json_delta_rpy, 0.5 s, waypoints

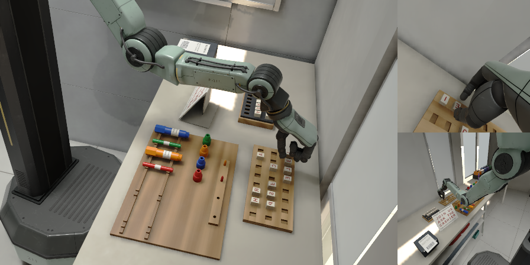R 808 -23 52, 0 0 -100, 99 13 0, 9, tips 20 36 149, 21 76 150, 8 52 89, -13 48 80. Base. Camera 767 -869 805, -20 72 -67, 93 36 11

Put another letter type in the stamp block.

{"arm": {"position": {"x": -0.6, "y": 1.4, "z": -1.0}, "thumb": {"thumb_x": 0.1, "thumb_y": -0.3, "thumb_z": 0.1}, "index": {"index_x": -0.1, "index_y": 0.0, "index_z": 0.0}, "middle": {"middle_x": -0.1, "middle_y": 0.1, "middle_z": 0.2}, "ring": {"ring_x": 0.0, "ring_y": 0.1, "ring_z": 0.6}}, "base": {"forward": 0.1, "left": 0.0, "turn_left": 0.0}}
